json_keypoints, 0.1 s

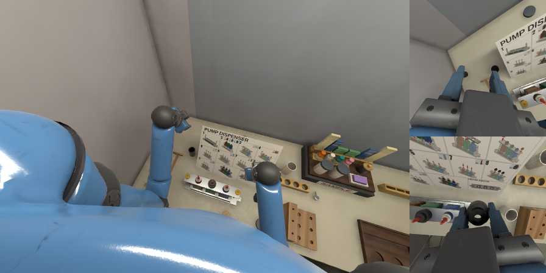R 378 -116 1059, 31 0 -95, 29 -95 10, 41. L 482 243 1177, 57 2 -82, -54 -75 -39, 51. Base. Head 18 58. Camera 95 21 1753, 50 16 -85, 31 -95 0
{"right": {"points": [341.0, -116.2, 1173.2, 368.9, -87.5, 1056.0, 386.6, -145.5, 1061.9]}, "left": {"points": [414.1, 241.5, 1275.5, 463.3, 217.1, 1163.1, 501.6, 269.9, 1190.7]}, "base": [0.0, 0.0, 0.000], "head": [0.310, 1.017]}

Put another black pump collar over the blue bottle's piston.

{"right": {"points": [318.6, -80.6, 1153.9, 338.1, -48.9, 1036.5, 359.5, -99.5, 1039.3]}, "left": {"points": [434.3, 274.0, 1290.4, 501.7, 243.3, 1189.6, 520.6, 309.4, 1207.0]}, "head": [0.308, 1.017]}
